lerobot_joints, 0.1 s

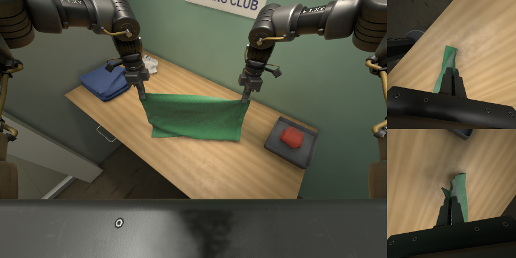R joints 109 18 -128 81 -67 31 60, 572 -230 1075, -16 0 -99, -99 0 16, 4. L joints 110 17 -125 80 -71 32 59, 574 218 1097, -15 1 -99, 99 0 -15, 3. Torso joints 851. Base. Head 0 57. Camera 120 -1 1534, 54 0 -84, 0 -100 0
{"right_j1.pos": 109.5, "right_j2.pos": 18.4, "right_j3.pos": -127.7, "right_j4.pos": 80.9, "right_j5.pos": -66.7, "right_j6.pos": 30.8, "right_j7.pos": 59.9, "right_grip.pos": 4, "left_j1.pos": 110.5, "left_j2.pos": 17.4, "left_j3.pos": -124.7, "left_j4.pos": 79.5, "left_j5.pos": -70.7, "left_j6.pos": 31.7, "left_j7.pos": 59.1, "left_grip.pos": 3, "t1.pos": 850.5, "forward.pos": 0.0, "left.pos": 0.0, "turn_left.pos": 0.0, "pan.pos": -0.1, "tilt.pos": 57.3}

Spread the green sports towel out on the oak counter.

{"right_j1.pos": 107.4, "right_j2.pos": 16.1, "right_j3.pos": -129.2, "right_j4.pos": 75.2, "right_j5.pos": -66.2, "right_j6.pos": 32.5, "right_j7.pos": 56.9, "right_grip.pos": 1, "left_j1.pos": 108.6, "left_j2.pos": 15.4, "left_j3.pos": -126.3, "left_j4.pos": 74.5, "left_j5.pos": -70.2, "left_j6.pos": 32.8, "left_j7.pos": 56.4, "left_grip.pos": 3, "t1.pos": 850.5, "forward.pos": 0.0, "left.pos": 0.0, "turn_left.pos": 0.0, "pan.pos": -0.1, "tilt.pos": 57.3}
